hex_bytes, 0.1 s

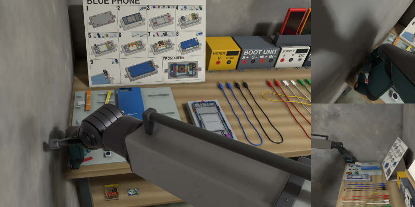R -182 574 435, -23 96 -16, -40 6 91, 1, tips 18 34 104, 19 62 105, 7 36 86, -9 31 78, -18 32 70. Base. Camera 588, 4 65 76, 100 -6 0

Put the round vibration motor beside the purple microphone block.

7FE7FB81F800800800FD5800800800800800800800800800800800800800800800800800800
